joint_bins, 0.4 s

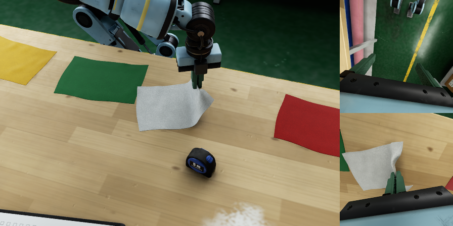R joints 27 108 -12 110 103 -70 81, 397 -520 80, 1 0 -100, 91 42 0, 3. L joints 144 9 -90 94 -67 92 -95, 432 -31 237, 0 0 -100, 0 100 0, 110. Torso joints 358. Camera 542 -1205 802, -20 60 -77, 96 30 -2

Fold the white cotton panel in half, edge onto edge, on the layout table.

199 164 37 148 150 156 99 12 127 128 128 128 128 128 128 255 129
